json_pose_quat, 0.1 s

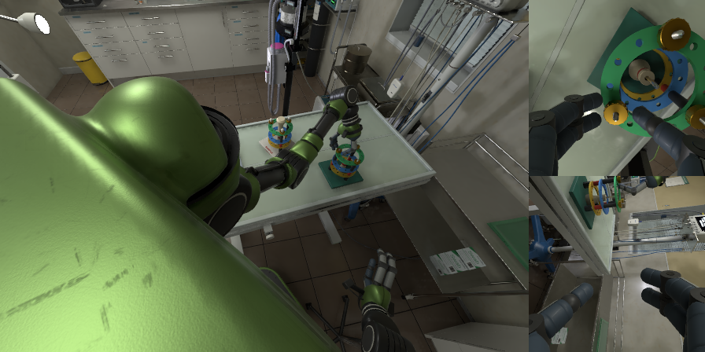R 408 -72 197, 90 40 -17, 16 7 99, 49, tips 0 -34 145, 12 33 146, -12 33 146. L 692 295 168, 0 0 -100, 10 -100 0, 31, tips 0 25 145, 12 -23 147, -12 -24 146. Base. Head 52 57. Camera 77 56 812, 34 43 -84, 79 -62 0
{"right": {"position": [0.408, -0.072, 0.197], "rotation": [0.349, 0.417, 0.641, 0.542], "gripper": 0.049, "thumb": [0.000, -0.034, 0.145], "index": [0.012, 0.033, 0.146], "middle": [-0.012, 0.033, 0.146]}, "left": {"position": [0.692, 0.295, 0.168], "rotation": [0.001, -0.999, -0.049, -0.002], "gripper": 0.031, "thumb": [0.000, 0.025, 0.145], "index": [0.012, -0.023, 0.147], "middle": [-0.012, -0.024, 0.146]}, "base": [0.000, 0.000, 0.000], "head": [0.907, 0.987]}

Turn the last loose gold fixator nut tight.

{"left": {"position": [0.692, 0.295, 0.167], "rotation": [0.001, -0.995, -0.101, -0.002], "middle": [-0.012, -0.023, 0.146]}}
